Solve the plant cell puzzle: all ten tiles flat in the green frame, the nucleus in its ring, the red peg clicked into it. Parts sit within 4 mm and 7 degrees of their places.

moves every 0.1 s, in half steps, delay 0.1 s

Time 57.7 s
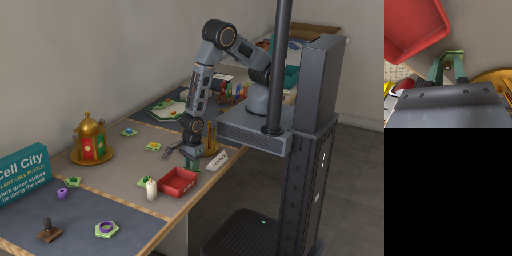C527 R502722599500600500437500578021e526592615

hold
hold
hold
R500474500
R500444500
R500408503500502500500
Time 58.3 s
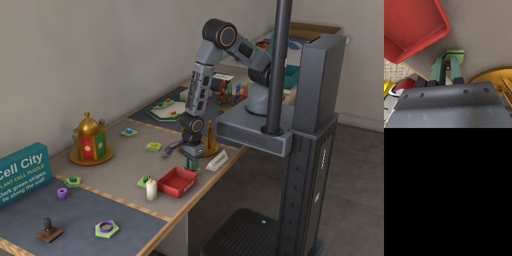C527 R502720599500600500437500578015e527591616

R500382506500504500500
R498370517500510500500
R497374534500518500500
R493394563500534500500
R490418587501548498500
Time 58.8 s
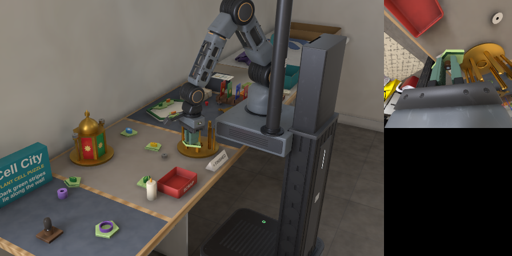C527 R501690602499600500443500582015e544572629

R490444606501558498500
R490464616501562498500
R488480620500566500500
R487490621500568500500
R487498621503566500500
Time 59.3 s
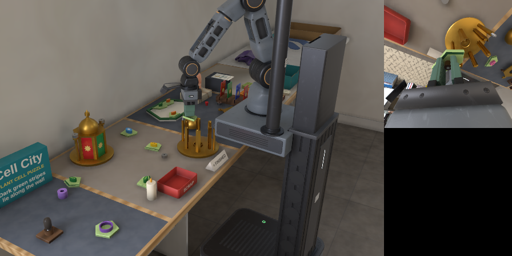C527 R499676630500600499491501600015e555564645

R487502621503566500500
R490506621501566498500
R489508623501568498500
R487512621503568500500
R487514621503566500500
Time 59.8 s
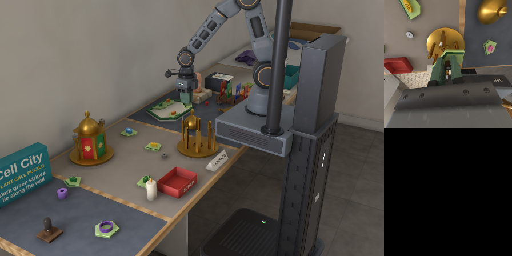C527 R496676661500600499550501587015e554565654

R487514621502566501500
R489516623500566500500
R489518623501566498500
R489518623503566500500
R487520621503568500500
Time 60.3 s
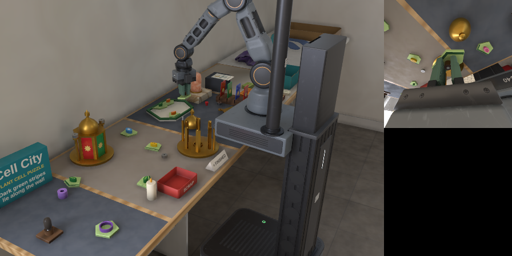C527 R493680693500600499590500543015e546570667

R488522620500568500500
R488524620500566500500
R490524621503566500500
R490526621503566500500
R488530620502566501500
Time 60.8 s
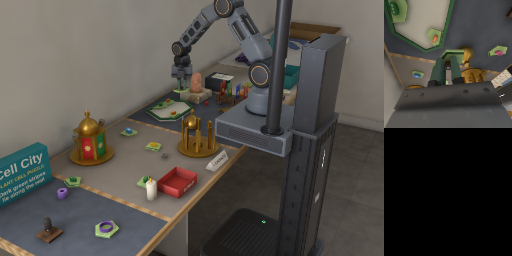C527 R490685725500600500599499484015e539580684

R488534620500566500500
R490538618500564500500
R490552616503562500500
R490564603503556500500
R492580570502540501500
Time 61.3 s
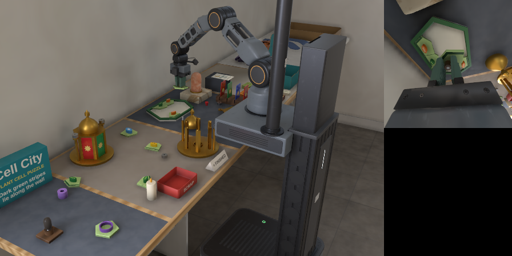C527 R487695756501600499573499432015e534599702

R497586537502520501500
R499576513502508501500
R500556503
R500530500
R500510500500500500500
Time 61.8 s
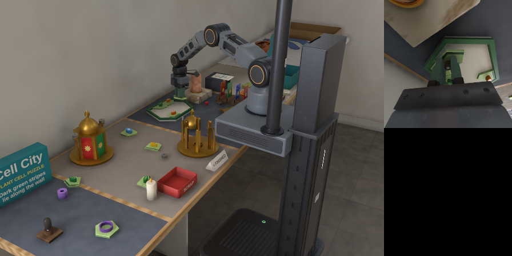C527 R487714765500600500559500419015e531617710

hold
hold
R501504496
R502508491
R501510493
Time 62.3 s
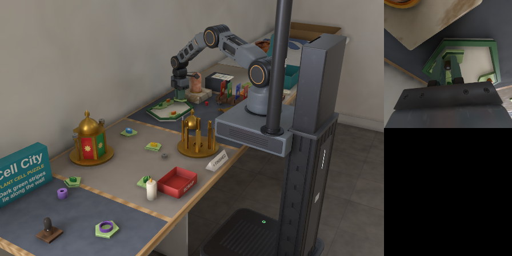C527 R487715765500600500559500419015e530618710

R500512497
R501514498
R500514500
R499510504
R499506507
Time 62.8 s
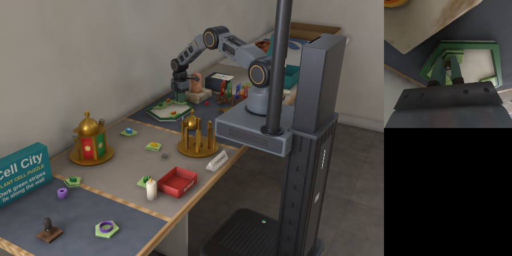C527 R487719764500600500559500419015e530620710

R500506506
R500508503
hold
hold
R500502500500498500520
R500500500
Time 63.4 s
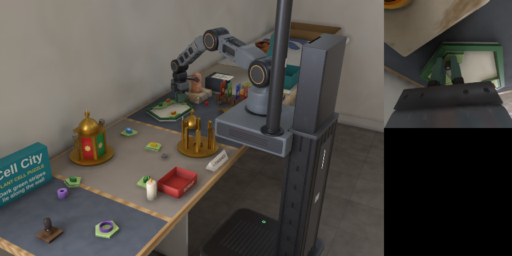C527 R487720765500600500559500419015e530622711

hold
hold
hold
R500498500
hold
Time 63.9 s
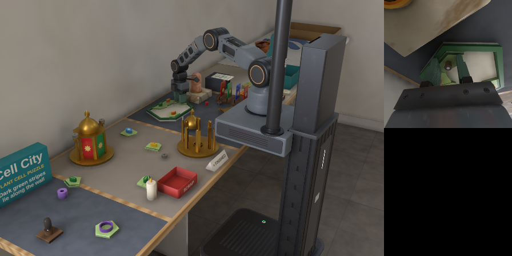C527 R487720765500600500559500420035e530622711

hold
hold
R500474500
R500444500500500500503
R499408489
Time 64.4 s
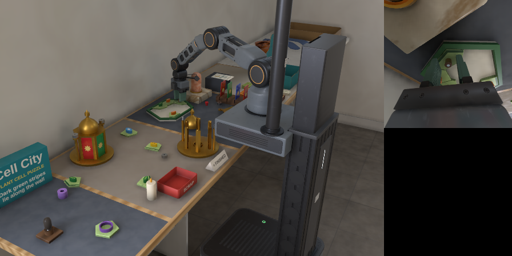C527 R487716765500600500559500420035e530620710

R497388470500496500500
R490398433500492500500
R484428396498488499503
R480458374498486499500
R481478367500484500500
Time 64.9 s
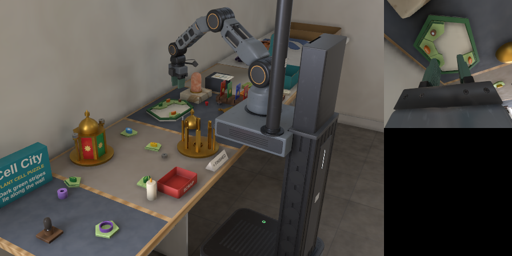C527 R484693749500600500565500424038e532598700

R482490362500484500500
R479494363498484499500
R479498363498484499500
R479502363498484499500
R479504363498484499500
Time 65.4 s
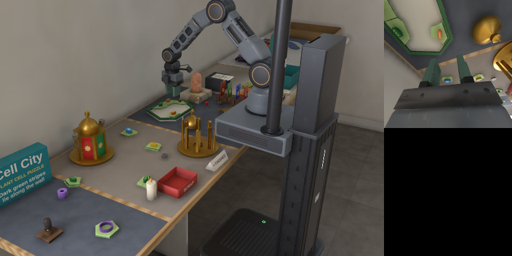C527 R479691712500600500575500434038e531584681

R479506363500484500500
R479506363499484502500
R481508361497484500500
R479508363498484499500
R479510363500484500500
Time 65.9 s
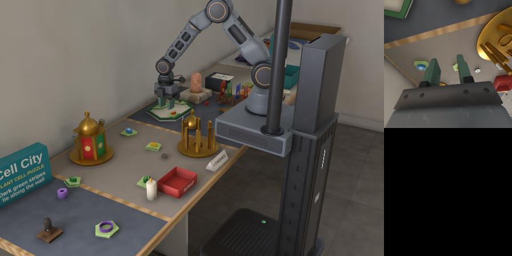C527 R473692676500600500584500446038e529579664

R479512363499484502500
R481512364497484500500
R479510363498484499500
R479512363500484500500
R479514363499484502500
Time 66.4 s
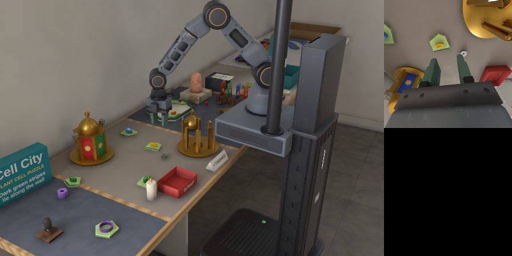C527 R467694640501600501591500459038e525582647

R479514363497484500500
R479514363498484499500
R478516361500484500500
R478518361499484502500
R479520365499486502500
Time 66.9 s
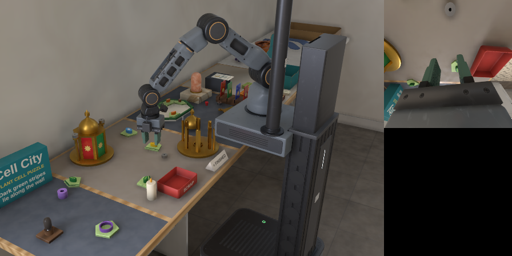C527 R462698604500600501596500473038e521590629

R483522379500488500500
R486524400498488499500
R490530433497492500500
R493532462499496502500
R497522482
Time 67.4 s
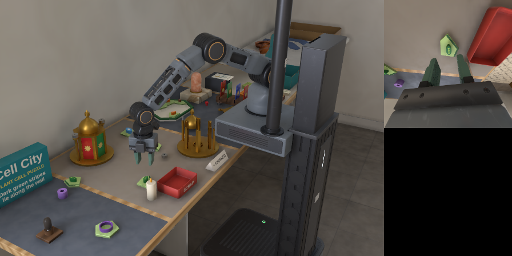C527 R458704578501600500598500482038e517605615

hold
hold
hold
R500526503500510500500
R500552503500522500500
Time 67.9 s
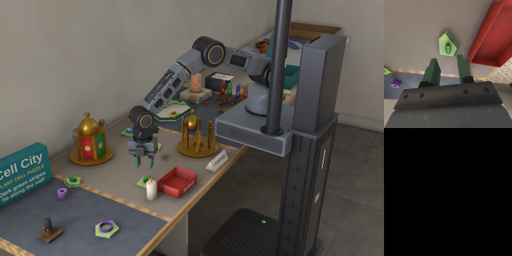C527 R457707577500600500598500482038e517608613

R500564503500518500500
R499558502500510500500
R502544501
R500528500
R500514500
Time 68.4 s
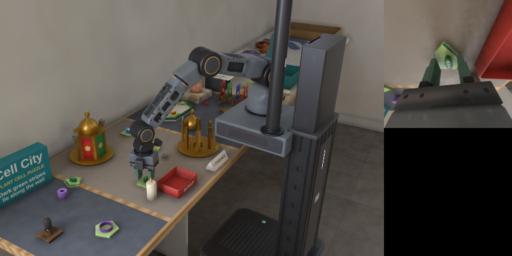C527 R458721577501600501596500471038e514617611

hold
hold
hold
R500498500500500500462
hold
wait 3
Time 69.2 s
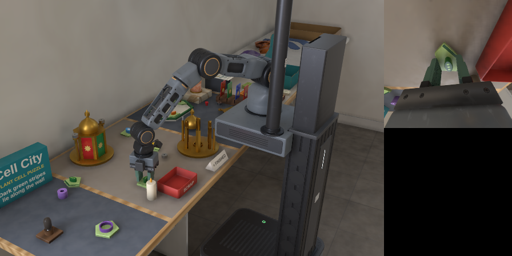C527 R458722577500600500596500471030e513618611

hold
hold
hold
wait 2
R500476500
R500448503
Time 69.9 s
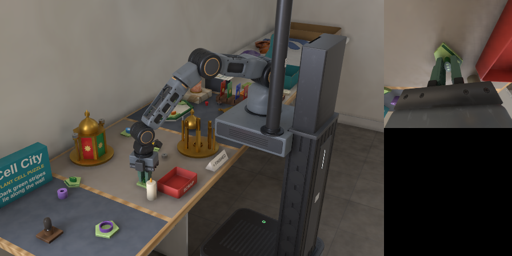C527 R458722577500600500596500471015e513618611

R500412516
R501392535
R503406569500498500500
R507436604
R507462626
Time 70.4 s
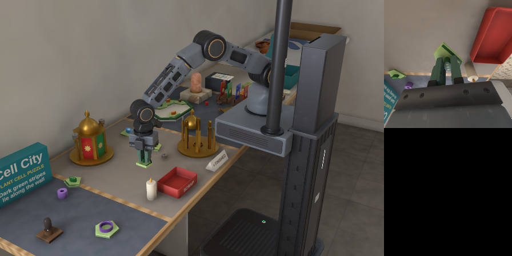C527 R458701585500600500596500471015e518601618

R508478631501498498500
R512488632500496500500
R515492632
R516494634501498498500
R516498634501498498500
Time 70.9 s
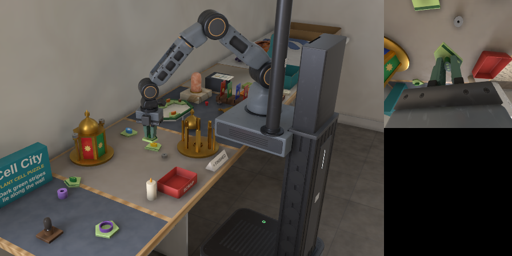C527 R461694619500600499596500473015e521587636

R518502632
R520502632500496500500
R522502633
R525502633
R526504631503498500500
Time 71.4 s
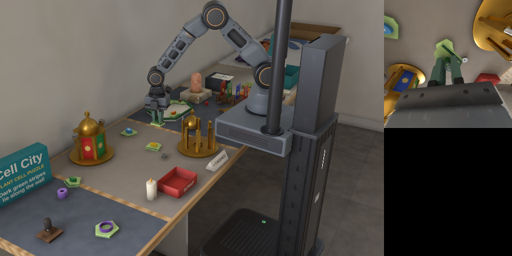C527 R466694655500600499597500476015e524582653

R526506631503496500500
R529506631
R530506633500498500500
R532508631500498500500
R533510630501496498500
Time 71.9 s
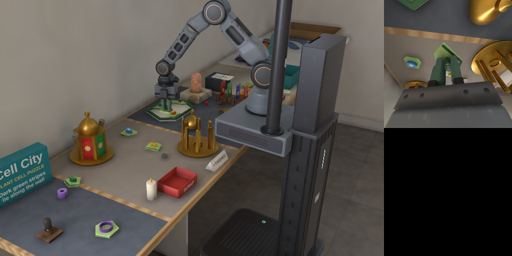C527 R474696689500600499597500478015e527582670

R536510629
R539510629502498501500
R540512628502498501500
R540516628
R541520626501498498500
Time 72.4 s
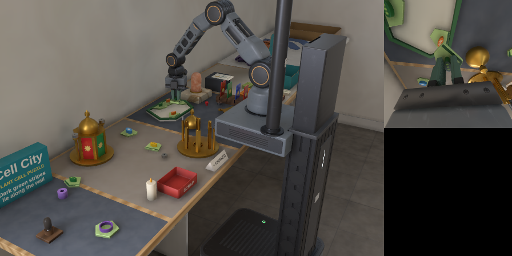C527 R484698723500600500598500480015e531587687

R541528621500496500500
R532546591
R519564557
R509564526
R502550510
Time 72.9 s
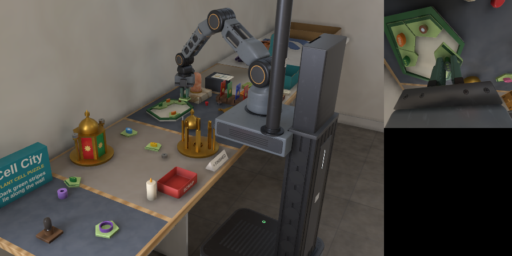C527 R494708749500600499598500482015e533600702

R499528502
hold
hold
hold
R497504497
R495508496
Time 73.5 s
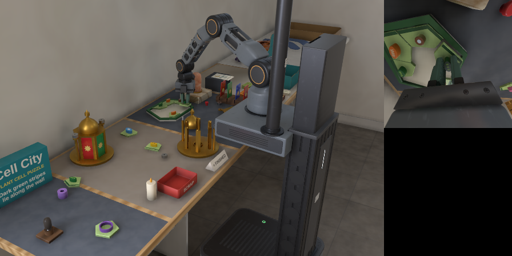C527 R494715750500600500598500482015e532605705

R495508496
R498506499
R500510500
R502514501
R503512503
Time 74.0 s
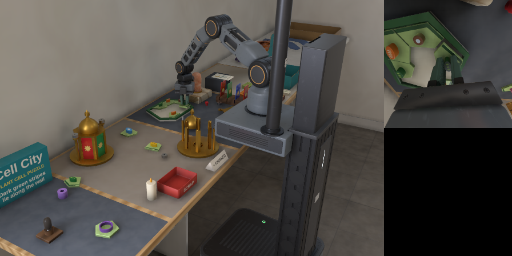C527 R493717750500600500598500482015e531606705

R505508504
R506506502
R503508500
hold
hold
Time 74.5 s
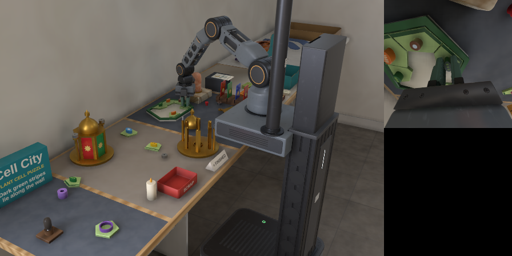C527 R494720750500600500598500482015e531608706

R500502500500500500520
R500500500
hold
hold
hold
hold
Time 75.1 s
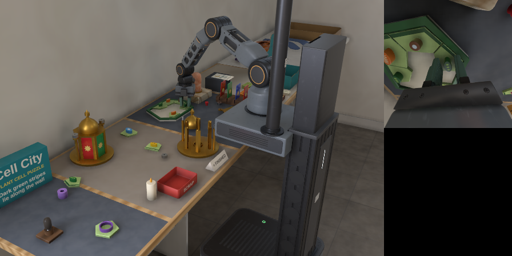C527 R494720750500600500598500482032e531608706

hold
hold
R500474500
R498446493500496500500
R488422463500484500500
R475416428500470500500
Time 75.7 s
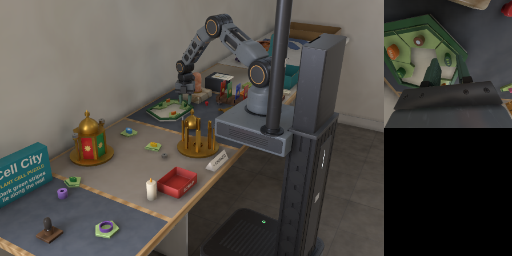C527 R494714750500600500599500483035e532604704

R466420402500460500500
R463432388500456500500
R461444384498452499500
R461450381498450499500
R459456379498450499500
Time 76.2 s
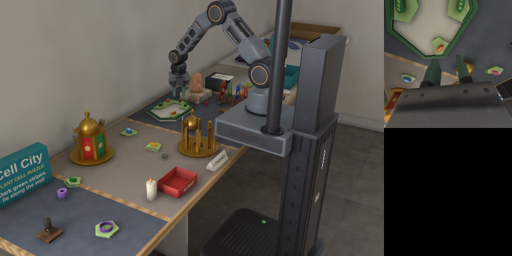C527 R485695725500600500598500519035e533586686

R459460377500450500500
R457468375500450500500
R459474374498448499500
R457480375498448499500
R456488374499448502500
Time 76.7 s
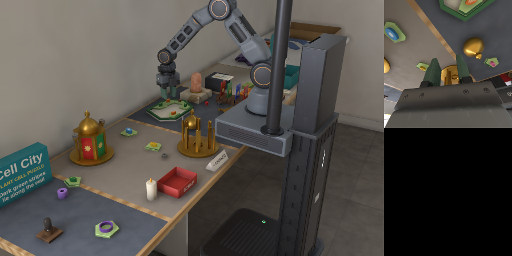C527 R474685692500600501580499561035e532578669

R456500371499448502500
R457514373498448499500
R459538379498450499500
R463560391499454502500
R472576417499466502500
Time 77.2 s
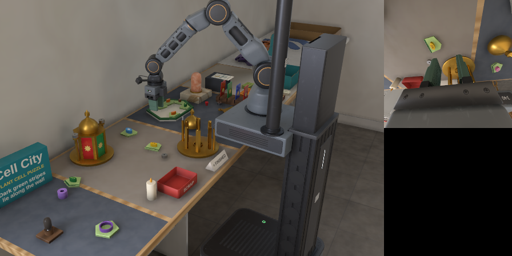C527 R462687659500600501543499590035e526581654

R481582446500478500500
R490572475
R495554490499496502500
R500530497
hold
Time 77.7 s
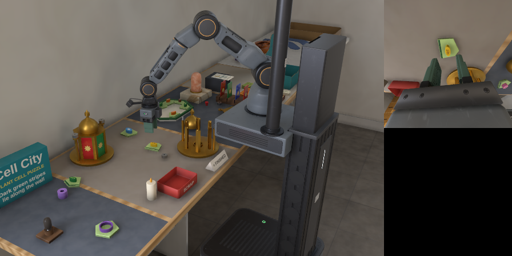C527 R458705646500600501526499597035e515592648

hold
R500500500
R500504500500500500503
R507526498500506500500
R513548498500510500500
R511560496500508500500
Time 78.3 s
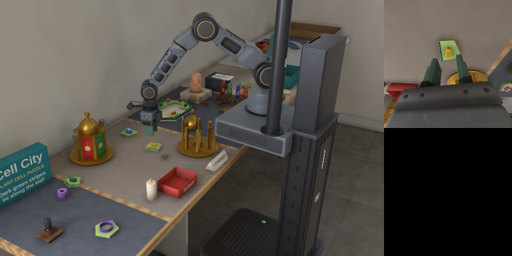C527 R458708646499600500527500596035e514594648

R506558500500504500503
R503544500
R500528500
R500512500
R500504500
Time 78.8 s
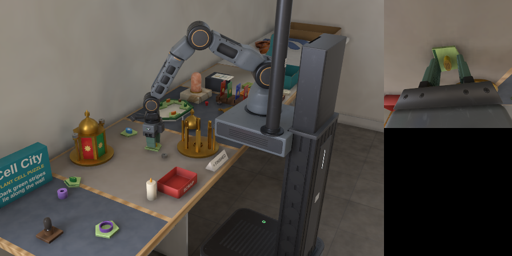C527 R460721646500600500531500595038e509602647

hold
hold
R500500500500500500462
hold
hold
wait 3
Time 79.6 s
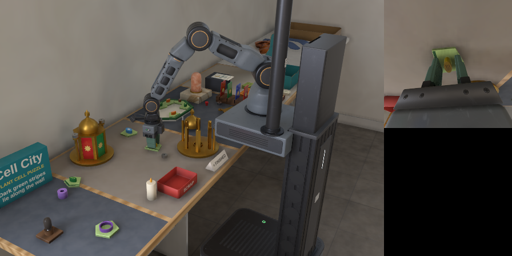C527 R460722646500600500531500595025e509602647

hold
hold
hold
hold
R500474500
R500446500
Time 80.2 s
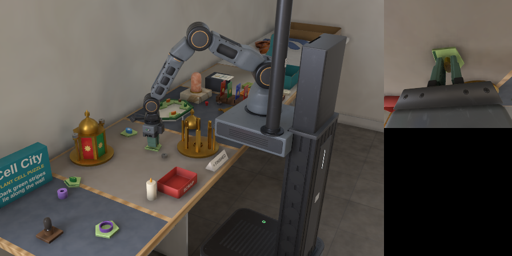C527 R460722646500600500531500595015e509602647

R502408504500498500500
R505386512498494499500
R510386540498484499500
R519406570500472500500
R528442599501460498500
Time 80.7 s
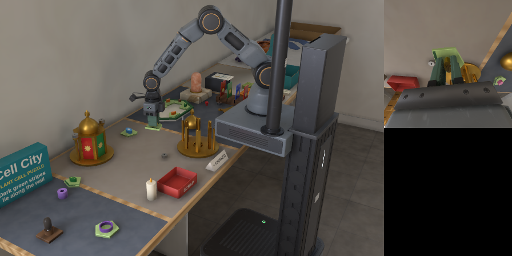C527 R462696651499600500523500597015e519587650

R533472614501450498500
R534496620500448500500
R534506622500448500500
R534512622501448498500
R534518622503448500500
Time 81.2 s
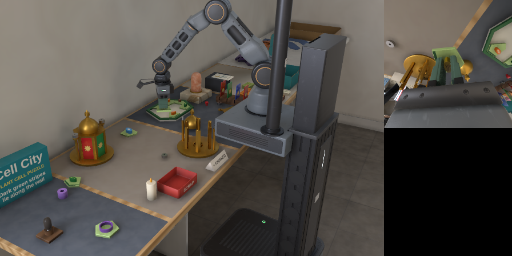C527 R471691682500600499478501598015e527581664

R534522622502446501500
R534524622500448500500
R534526622500448500500
R535528621502448501500
R534532620502448501500
